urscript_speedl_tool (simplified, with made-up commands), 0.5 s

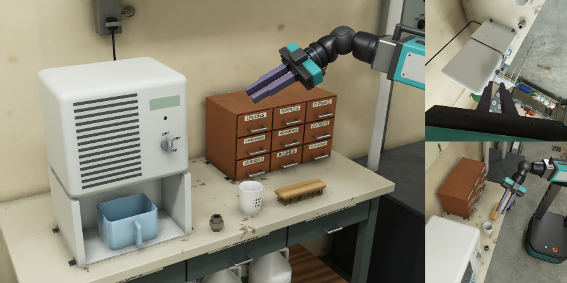R 107 400 1235, -85 46 -25, 44 37 -82, 20. Camera 804, 0 40 92, 100 -1 0

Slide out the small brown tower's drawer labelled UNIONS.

speedl(in_tool([0.276, -0.108, -0.014, 0.27, 0.92, -0.18]), a=5)
rq_move(215)
